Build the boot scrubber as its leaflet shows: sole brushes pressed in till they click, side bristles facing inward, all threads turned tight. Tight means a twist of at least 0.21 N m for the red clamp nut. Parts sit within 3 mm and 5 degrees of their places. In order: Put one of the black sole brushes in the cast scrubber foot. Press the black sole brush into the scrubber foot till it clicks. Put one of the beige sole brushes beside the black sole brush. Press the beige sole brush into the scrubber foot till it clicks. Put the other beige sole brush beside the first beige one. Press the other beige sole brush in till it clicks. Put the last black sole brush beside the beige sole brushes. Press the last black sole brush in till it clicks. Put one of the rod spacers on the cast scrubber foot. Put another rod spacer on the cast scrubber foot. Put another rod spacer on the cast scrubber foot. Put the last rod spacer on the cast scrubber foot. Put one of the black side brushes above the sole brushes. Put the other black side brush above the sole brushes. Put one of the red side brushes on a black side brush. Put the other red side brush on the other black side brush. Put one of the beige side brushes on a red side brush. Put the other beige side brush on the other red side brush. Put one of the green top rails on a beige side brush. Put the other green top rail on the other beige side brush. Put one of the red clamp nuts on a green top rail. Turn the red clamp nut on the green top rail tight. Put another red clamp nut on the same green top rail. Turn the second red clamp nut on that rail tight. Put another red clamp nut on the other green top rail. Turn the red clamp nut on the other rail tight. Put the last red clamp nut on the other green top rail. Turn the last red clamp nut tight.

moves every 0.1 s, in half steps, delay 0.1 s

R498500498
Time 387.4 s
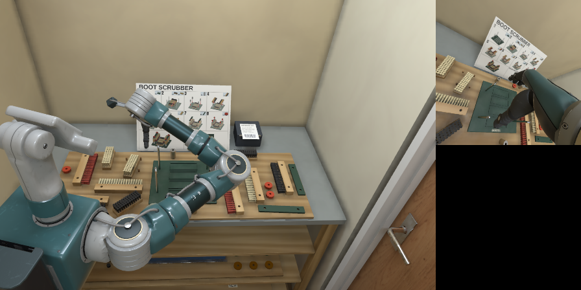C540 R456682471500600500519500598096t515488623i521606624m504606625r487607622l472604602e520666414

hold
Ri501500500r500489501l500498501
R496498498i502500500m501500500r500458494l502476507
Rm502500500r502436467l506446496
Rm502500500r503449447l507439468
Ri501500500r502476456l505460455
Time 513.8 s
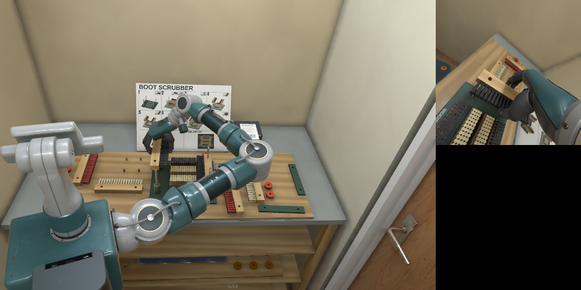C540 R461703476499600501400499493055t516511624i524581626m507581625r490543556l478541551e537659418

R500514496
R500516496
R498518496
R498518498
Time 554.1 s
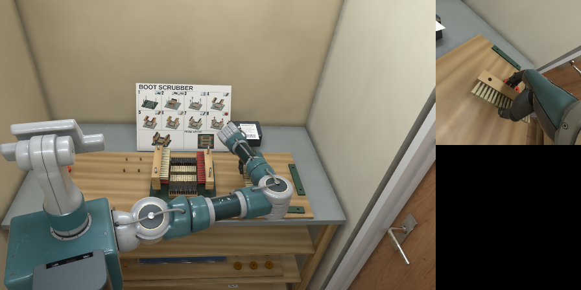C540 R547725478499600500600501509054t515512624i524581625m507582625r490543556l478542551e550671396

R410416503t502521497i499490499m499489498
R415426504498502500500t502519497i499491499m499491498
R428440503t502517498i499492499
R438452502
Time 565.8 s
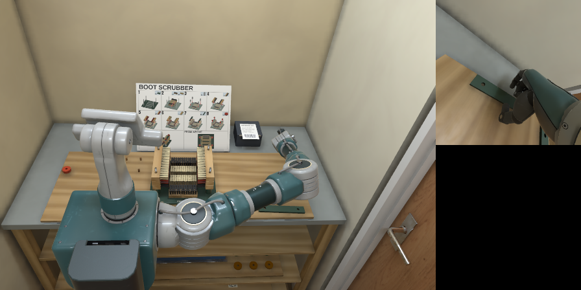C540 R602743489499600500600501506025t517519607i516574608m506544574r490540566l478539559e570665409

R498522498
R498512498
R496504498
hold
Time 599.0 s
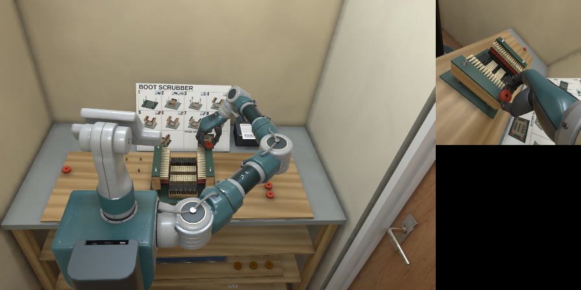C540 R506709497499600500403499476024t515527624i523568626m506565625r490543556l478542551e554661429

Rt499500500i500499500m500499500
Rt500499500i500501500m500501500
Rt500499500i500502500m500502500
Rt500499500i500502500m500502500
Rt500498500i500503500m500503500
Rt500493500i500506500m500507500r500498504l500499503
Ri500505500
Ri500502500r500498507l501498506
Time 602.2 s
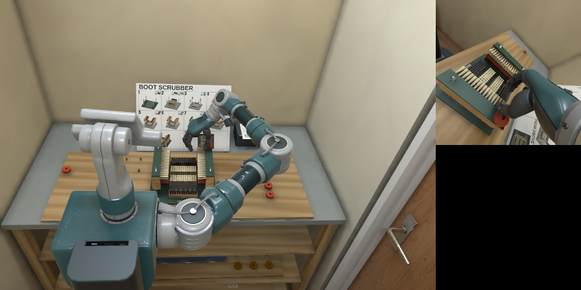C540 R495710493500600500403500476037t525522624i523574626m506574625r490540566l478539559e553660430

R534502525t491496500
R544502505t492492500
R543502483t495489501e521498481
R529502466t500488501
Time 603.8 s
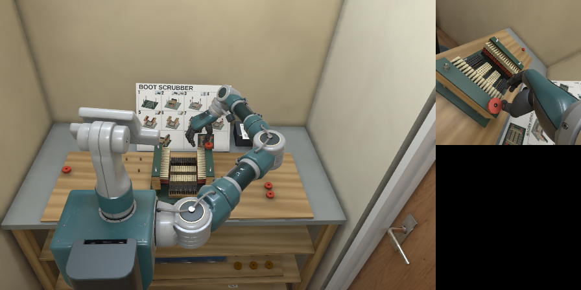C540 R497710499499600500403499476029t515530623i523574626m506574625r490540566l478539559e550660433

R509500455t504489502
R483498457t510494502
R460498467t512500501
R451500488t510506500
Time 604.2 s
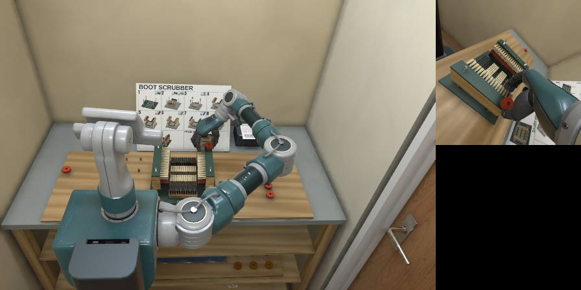C540 R503710492499600501403500476048t508511624i523574626m506574625r490540566l478539559e557661427

R453500511t506511499
R468500530t500513499e468496530
R487500543t495512499
R511502543t490505500
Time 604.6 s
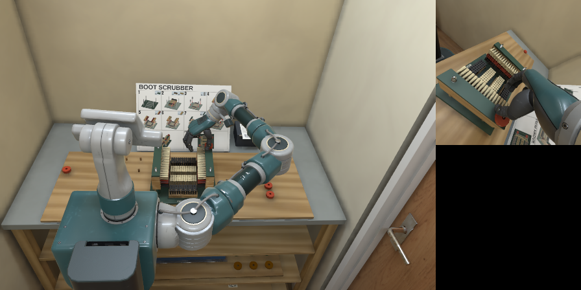C540 R495710493499600500403499476040t526519624i523574626m506574625r490540566l478539559e553660430

R534504529t490498500
R546502505t491494501
R545500481t495493501
R529498462t499491501
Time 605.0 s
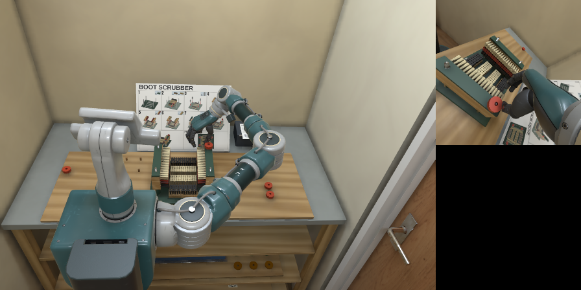C540 R499711499499600500403499476032t513527623i523574626m506574625r490540566l478539559e550661433

R506498450t504492501
R479498452t507497501e522492478
R458498467t508502501e507496492
R449498490t507506501e487498513
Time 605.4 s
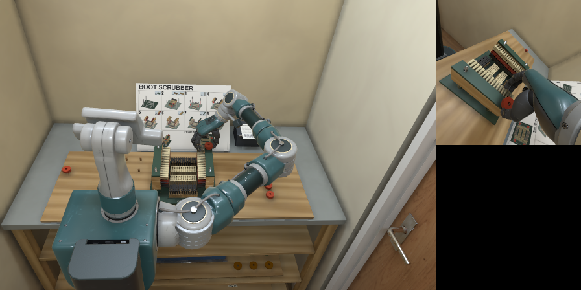C540 R503711492499600501403500476047t510512624i523574626m506574625r490540566l478539559e557661427

R449500512t504510500e474498524
R463500533t499511499e466502532
R485498547t493509499e461504535
R512500549t491503499
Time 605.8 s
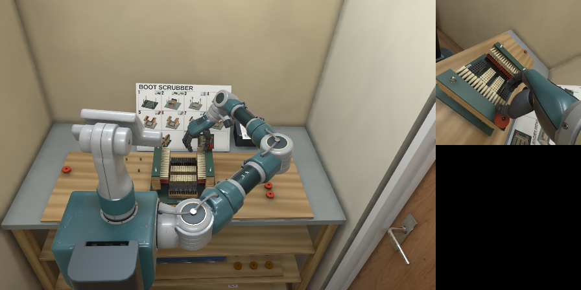C540 R494710493500600500403500476038t523521624i523574626m506574625r490540566l478539559e553660430

R539500537t494499500
R543498519t497497500
R524496506t500496500
hold
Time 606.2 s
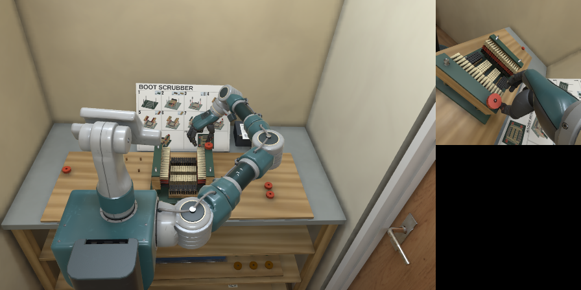C540 R500711501499600500403499476036t514523624i523574626m506574625r490540566l478539559e549661434

hold
hold
R503500460
R505500426e556496450
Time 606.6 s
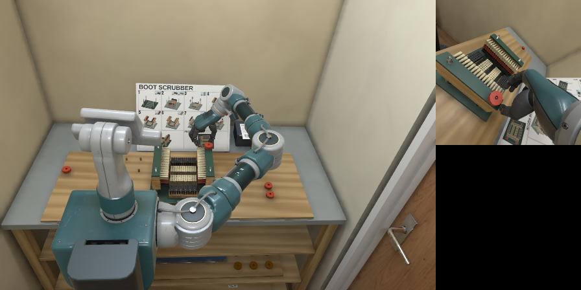C540 R501711501499600500403499476039t515520624i523574626m506574625r490540566l478539559e549661434

R491498429
R465498455t511506501
R446498492t510513501
R448498520t504516500
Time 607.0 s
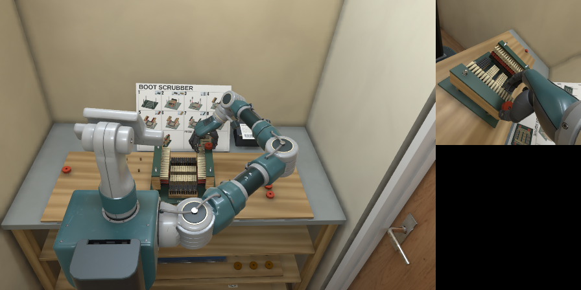C540 R501711491500600501403500476051t514508624i523574626m506574625r490540566l478539559e557660427

R469500542t499516499
R494500552t494512499
R529500542t495502499
R546498527t496496500e487500511
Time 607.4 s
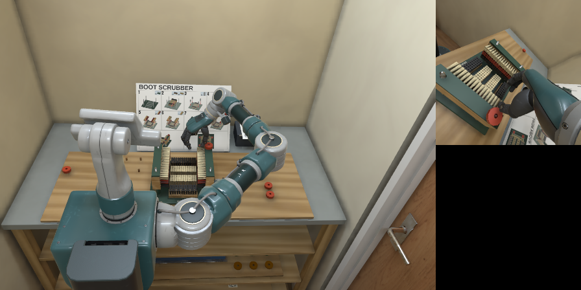C540 R494711497500600500403500476034t519525624i523574626m506574625r490540566l478539559e550661433

R535496513t496494500
R514498503t498495501
R498498498
hold
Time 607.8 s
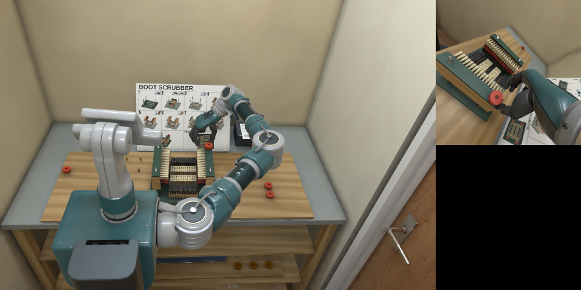C540 R501711501499600500403499476038t515521624i523574626m506574625r490540566l478539559e549661434

R496498498
hold
R502498494t500502500i500498500m500498500
R520498477
R535498462t500504500i500496500
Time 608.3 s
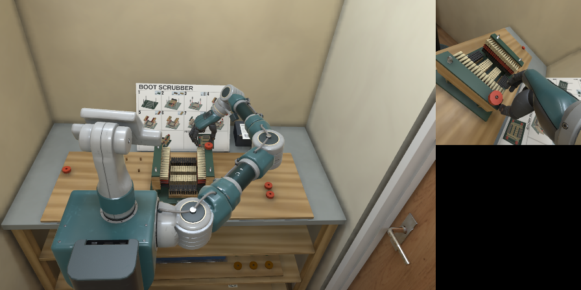C540 R501711501499600500403499476039t515520625i523574626m506574625r490540566l478539559e549661434

R530498468t500508500i500493500m501493500
Rt501501500m501490500
Ri500493500m500495500
Rt500505499i500496499m500499499
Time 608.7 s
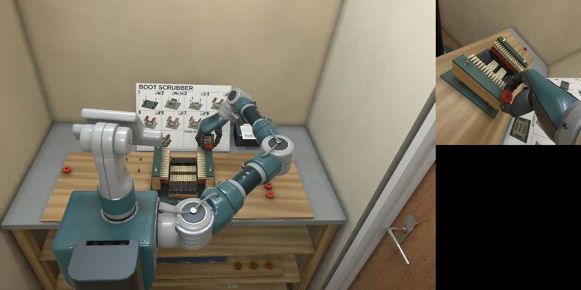C540 R507710496499600501403499476028t515526625i523568626m507569626r490540566l478539559e554661429

Rt502524493i499489496m499492496r500501498l501500498
Rt504539484i497481493m499485493r500500497
Rt504535485l501501497
R498498496500506500500t504531488r500500497
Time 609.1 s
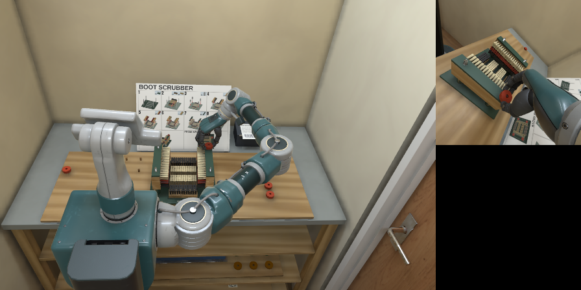C540 R506711497499600500403499476023t515528624i524566626m506566624r490540565l479539558e554661429

R498498496500536500500i498480493r500500497l501500498
R498498496500568498500r500500497l500500498e546490449
R498498496502586500500t506533486i497480493r500500497l500500498
R498498498502590500500t509536484i496479492m500484493l500500498
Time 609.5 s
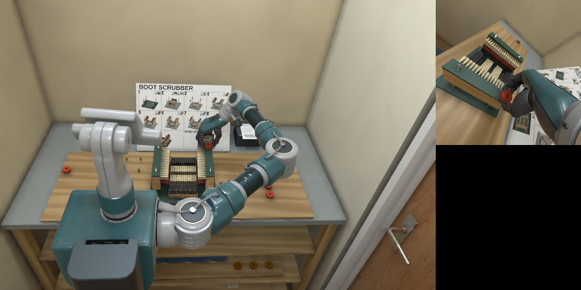C540 R506711496500600500400500499021t511529624i525565625m506565624r490540561l479540555e559661424

R498498498502592500500t511539481i496478491m500482492r500501497l500501498
R498498498500592500500t512540480i496477491m499481491l500501498e529482454
R498498498500590500500t513539481i495478491r500501498l500501498
R498498498502584500500t515536483i495480492m498482492r500501498
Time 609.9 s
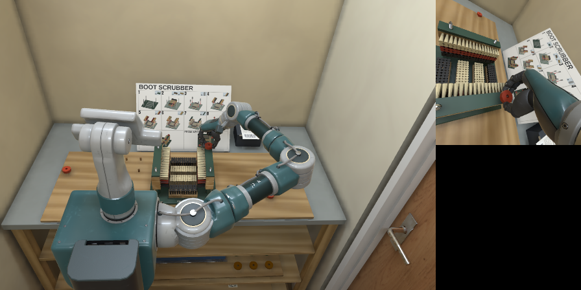C540 R506711496500600500418500558020t508530623i525564625m507566624r490541558l479541553e567658413

R500498500502558500500t516535485i496481493m500484493l500501499
R500498500502528502500t517534485i497482493r499501499
R500498500500508500500t517532487m500485494r499501499
Rt518531487i497483494m499486494r500502499
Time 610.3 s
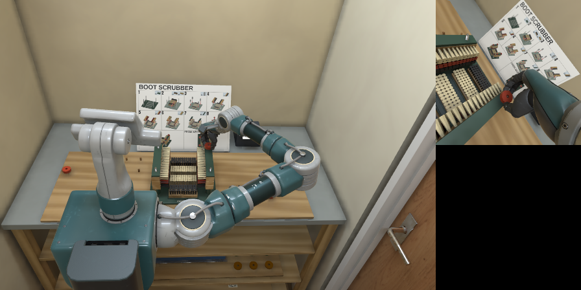C540 R506711496499600501448499585020t508529623i524564625m506565624r490542556l478542551e569656410

Rt518530488
R498498498500512500500i497484494m499487495r500501500
R498498498500538500500t517530488
R498498496498560500500e494482506
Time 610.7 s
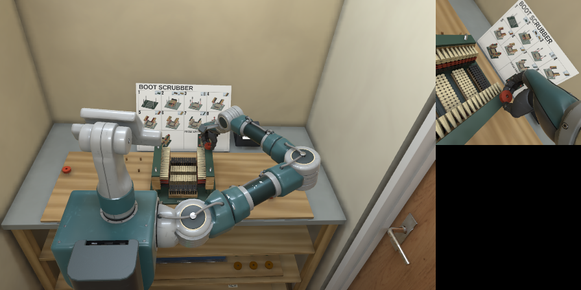C540 R506711496499600501450499586021t510529624i524564625m506565624r490543556l478542551e569655410

R496498498500570500500
R496498498500562498500t518530487i497482493
R496498498500538500500
R496498498500516500500t520531486i497481493m500487494
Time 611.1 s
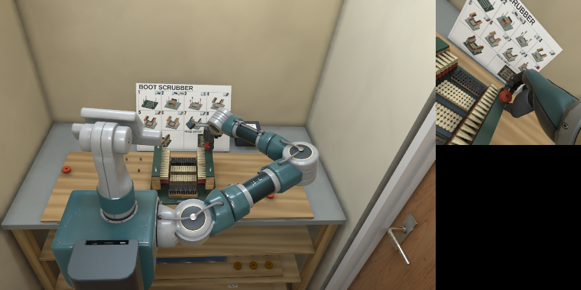C540 R506711496499600501488499599021t509529623i524565625m505565624r490543556l478542551e567652412

hold
hold
R494498496498534500500t520532486i495480492m500489495
R492498497498566500500e471482536
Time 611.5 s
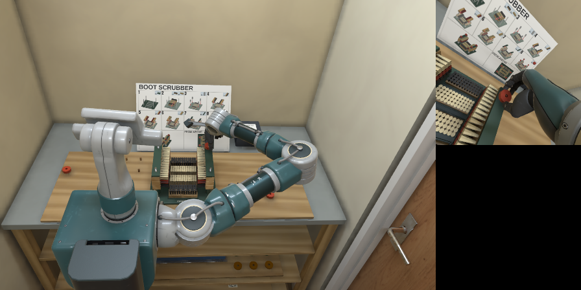C540 R507711496499600501494499600020t510530623i525565625m505564624r490543556l478542551e566652412

R492498497500584500500e458478549
R492498497500586500500i496477492e450476555
R486498499500584500500t507530487i499482494m501495498e442480560
R484498501500578498500t507528489i499481494m501500501e442482556
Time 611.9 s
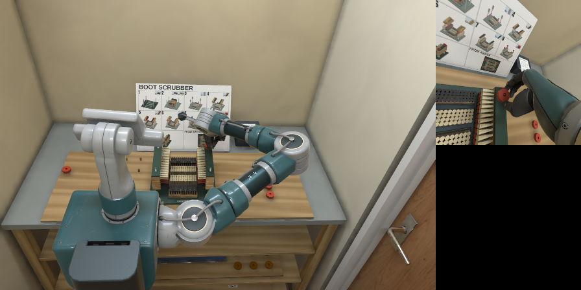C540 R508711495499600500543500590013t511532623i523566625m505555620r490543556l478542551e560649420

R486496503500552498500t510527489i498480494m500497500e461494537
R486496503t512520493i498482495e481500519
R486496503498504502500t513513496i497485496m500498500e494500506
Rt513507499i497489497m500501501
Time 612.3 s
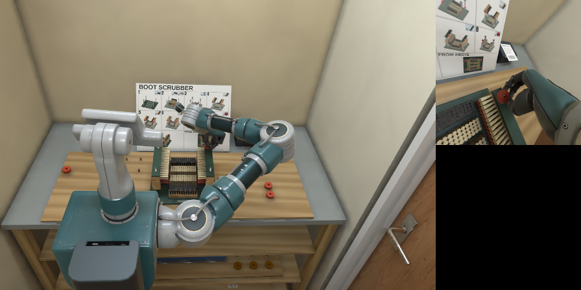C540 R508711495500600501573499568004t503541620i525564625m505555621r490543556l478542551e552647428

Rt512503501i498491498m501503502
Rt512500502i499493498m501504502
Rt511498502i499494498m501505502
Rt510491503i499501499m500509502r500500503l501499503
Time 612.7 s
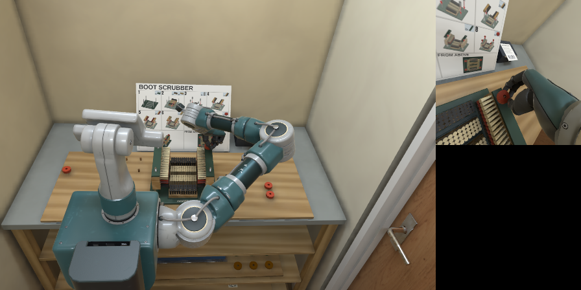C540 R508711496500600500574500567004t503541620i524564626m506557623r490543556l478542551e552646428

Rt511482504i500508500m500513502r500496506l501498507
Rt511480504i500510500m500513501r500497508l500498505
Rt514478504i500509500r500498506
Rt513486501i500504500r500500504l500500502
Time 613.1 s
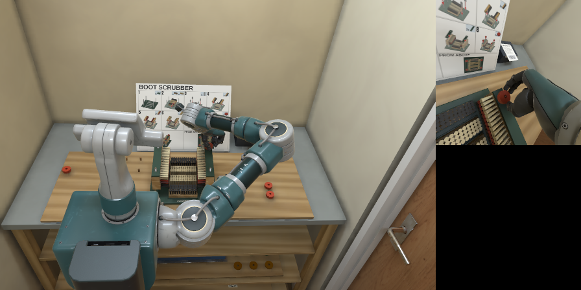C540 R507711496500600500573500568020t502533622i524568626m506569625r490541560l479540556e552646428

Rt504496500
Rt500501500
R502484494500498500500t497504500l501500501
R502456494500496500500
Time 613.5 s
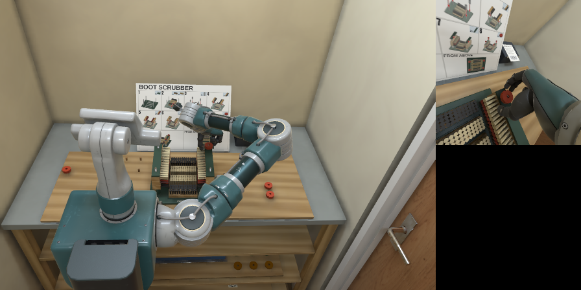C540 R505711496500600500573500568043t518516624i524574626m506574625r490540566l478540558e551646428

R525448488500480500500t499500500i500501500m500501500
R564468477500452500500
R596500469500432500500e605542381
R607520464502426500500e600556365
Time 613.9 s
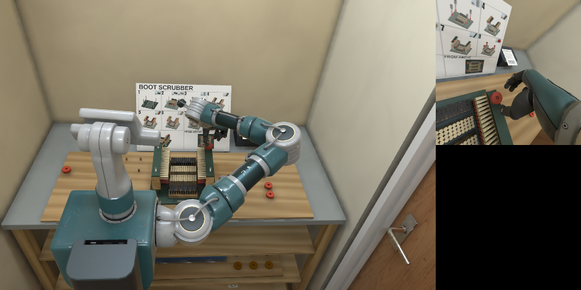C540 R511703494500600500562501579042t515518624i524575626m507575625r490540566l479540559e559646420

R603532465500424500500
R601540465500424500500
R599542467500426500500
R595542469502430500500
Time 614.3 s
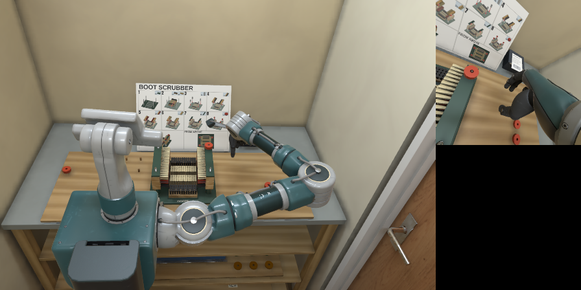C540 R533709487499600499514501599042t515518624i524575626m506575625r490540566l479540559e576658394

R588540470502434500500
R586542472502436500500
R586544472502438498500
R580546472500440498500
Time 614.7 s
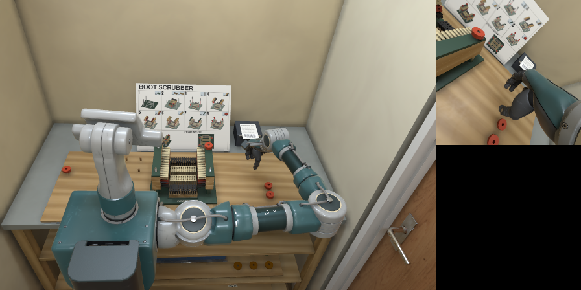C540 R552718481499600500468499595042t515518624i524575626m506575625r490540566l479540559e580667379

R570544475500446498500
R553536482502458500500
R535530486502470500500
R517518489500484500500
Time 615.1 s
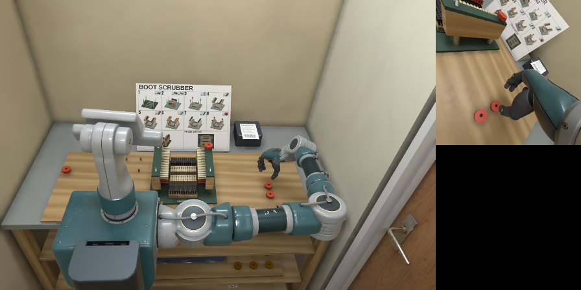C540 R567727477499600501436499577042t515518624i524575626m506575625r490540566l479540559e580667379

R504506494
R498500498500498498500
hold
hold
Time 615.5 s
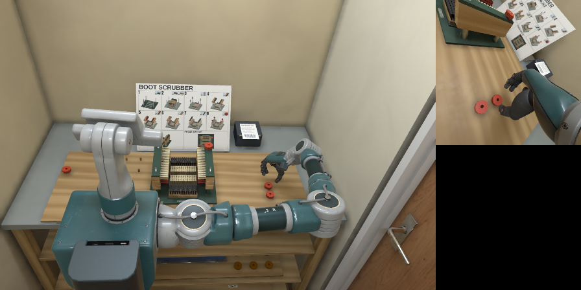C540 R570730476499600501431499572042t515518624i524575626m506575625r490540566l479540559e580667381

R498514498
R498528498
R498538496
R498540498
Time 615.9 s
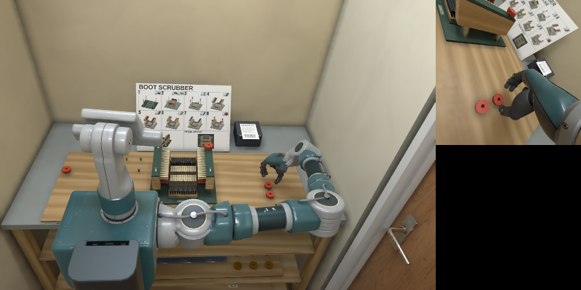C540 R570733476500600501430499572042t515518624i524575626m506575625r490540566l479540559e580667382

R498538498
R498532498
R498522498500500500500
R498514496
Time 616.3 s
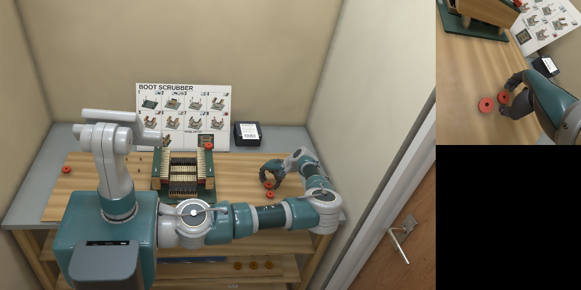C540 R570740476500600501431499572042t515518624i524575626m506575625r490540566l479540559e579667384

R498506498
hold
hold
Rt500503500i500496500m500497500
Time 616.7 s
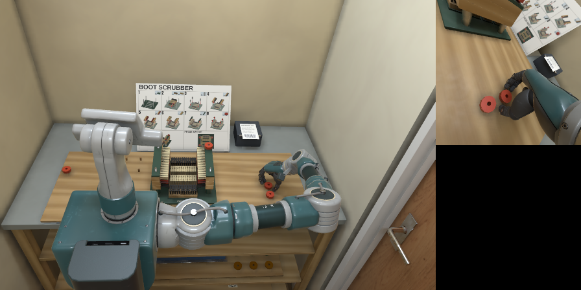C540 R570743476500600501431499572042t515518624i524575626m506575625r490540566l479540559e579668384

Rt500509500i500494500m500492500
Rt500511500i500494500m500490500
Rt500505500i500494500m500495500
Rt500504500i500494500m500496500
Rt501515496i499492498m499493497r500500499
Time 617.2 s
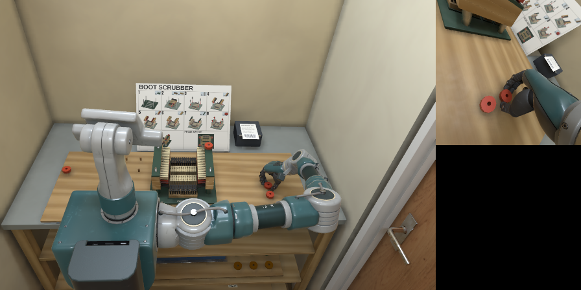C540 R570743476500600501431499572027t515526625i524569626m507568626r490540566l479540559e579668384

Rt503531488i498486495m499485494r500500497l500500497
Rt503528490i498488496m499488495
R496496498t502525491i498487496m500487495r500500497
R496490498t502523492r500500497l501501498
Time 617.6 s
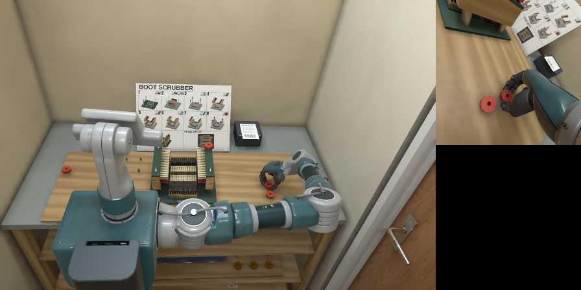C540 R570743476500600501431499572023t516529624i524567625m506566625r490540563l479540557e579668384

R498482498t501521493i498489497m500488496l501501498
R498472496t501520494i498490498m500489497r500500497l500501498
R496466498t501518495i498491498m500490497r500500497l500500498
R496462498t501516496i499491498m500491497l500500498
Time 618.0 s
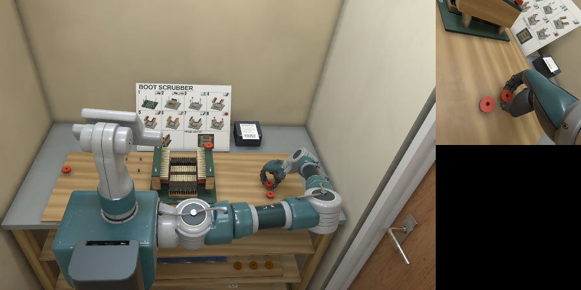C540 R570740476500600501431499572023t515528624i524567625m506566625r490540560l479541554e579668383

R498468498t501514496i499492498m499492497r500501498l500501498
R498478498t501513496i499494498m499493497r500501498l500501498
Rt500511497i499495498m500494497
Ri499495499m500494498r500501499
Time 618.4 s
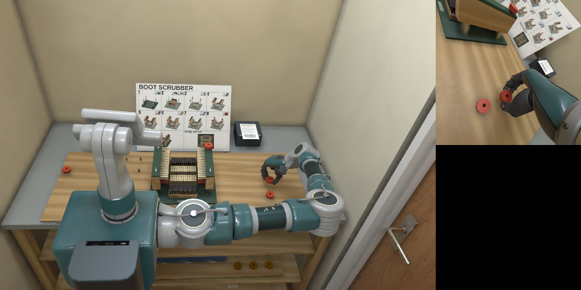C540 R570734476500600501431499572024t515527624i524566626m506566625r490541558l478541552e580667382

Rt501515496i499494498m500493497
Rt501519495i499491498m500491497r499502499
R486486495500492500500
R467466492500480500500
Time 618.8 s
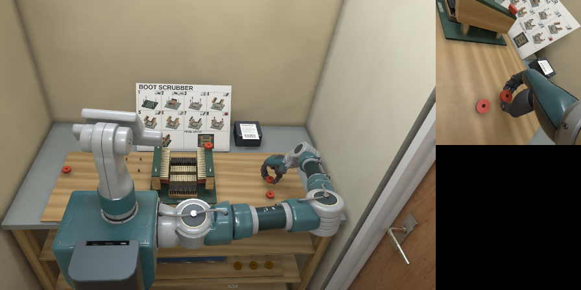C540 R570734476500600501431499572024t515527624i524566625m506566625r490542556l478542551e580667382

R437444485500462500500
R411432480500444500500t502517495i498492498
R395426478500432500500
R387428478500428500500
